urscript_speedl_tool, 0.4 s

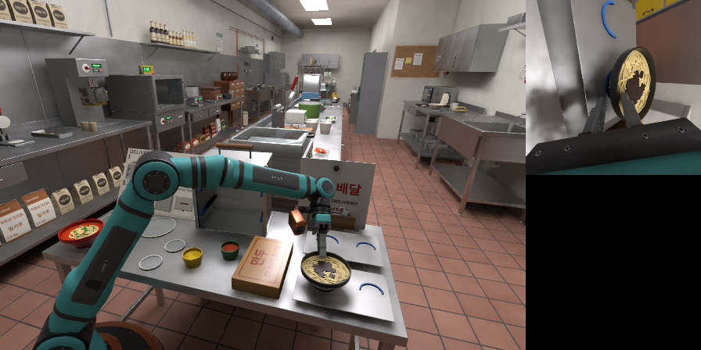R 198 559 722, -5 70 -71, -5 -71 -70, 28. Base. Camera 634, 0 36 93, 100 -1 0

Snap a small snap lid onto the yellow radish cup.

speedl(in_tool([-0.059, 0.013, -0.068, 0.11, -0.05, 0.13]), a=5)
rq_move(98)
set_base([0.000, 0.000, 0.000])
